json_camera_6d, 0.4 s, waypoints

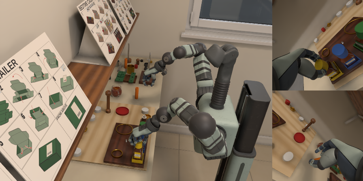R 71 -37 1647, -6 86 50, -96 -18 20, 15, tips 13 20 104, 13 58 105, 5 37 62, -8 34 55. L 11 241 1284, -6 86 51, 100 6 1, 26, tips 12 -18 104, 21 -57 105, 5 -57 105, -9 -36 47. Base. Camera 977, 6 -86 -51
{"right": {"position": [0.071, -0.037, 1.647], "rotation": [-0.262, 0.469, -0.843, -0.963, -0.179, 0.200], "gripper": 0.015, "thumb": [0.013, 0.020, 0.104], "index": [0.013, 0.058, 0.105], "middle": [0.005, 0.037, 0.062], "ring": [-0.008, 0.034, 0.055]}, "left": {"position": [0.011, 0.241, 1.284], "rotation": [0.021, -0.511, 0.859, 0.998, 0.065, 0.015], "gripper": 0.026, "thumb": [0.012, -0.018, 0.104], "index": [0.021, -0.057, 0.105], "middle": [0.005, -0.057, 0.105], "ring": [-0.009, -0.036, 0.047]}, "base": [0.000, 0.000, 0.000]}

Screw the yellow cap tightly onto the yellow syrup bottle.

{"right": {"position": [0.071, -0.037, 1.646], "rotation": [-0.262, 0.471, -0.842, -0.964, -0.178, 0.200], "gripper": 0.015, "thumb": [0.012, 0.020, 0.104], "index": [0.012, 0.058, 0.105], "middle": [0.005, 0.037, 0.062], "ring": [-0.008, 0.034, 0.055]}, "left": {"position": [0.010, 0.243, 1.285], "rotation": [0.761, -0.292, 0.580, 0.646, 0.433, -0.629], "gripper": 0.011, "thumb": [0.013, -0.035, 0.100], "index": [0.019, -0.049, 0.103], "middle": [0.005, -0.050, 0.102], "ring": [-0.009, -0.035, 0.047]}, "base": [0.000, 0.000, 0.000]}
